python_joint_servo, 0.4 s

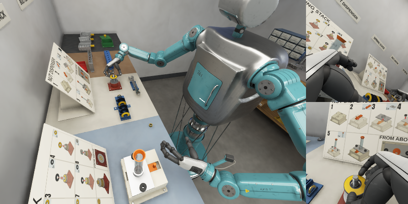R joints 31 32 15 69 69 -78 -9, 544 -393 81, 2 65 -76, 100 -1 2, 27, tips 17 18 107, 17 76 108, 6 45 65. L joints -1 68 -31 106 17 38 112, 394 223 155, 3 -100 -6, -98 -2 -21, 96, tips 15 12 123, 21 -106 124, 4 -106 125. Torso joints 346. Base. Camera 631 441 641, -32 -65 -69, -93 36 10
right.servo_j([0.536, 0.562, 0.264, 1.209, 1.204, -1.359, -0.157])
right.gripper.move(0.027)
right.move_thumb(0.017, 0.018, 0.107)
right.move_index(0.017, 0.076, 0.108)
right.move_middle(0.006, 0.045, 0.065)
left.servo_j([-0.013, 1.193, -0.541, 1.854, 0.299, 0.659, 1.956])
left.gripper.move(0.096)
left.move_thumb(0.015, 0.012, 0.123)
left.move_index(0.021, -0.106, 0.124)
left.move_middle(0.004, -0.106, 0.125)
torso.move(0.346)
base.move(0.000, 0.000, 0.000)

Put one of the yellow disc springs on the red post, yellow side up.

right.servo_j([0.524, 0.565, 0.253, 1.238, 1.179, -1.346, -0.150])
right.gripper.move(0.012)
right.move_thumb(0.016, 0.022, 0.106)
right.move_index(0.017, 0.071, 0.107)
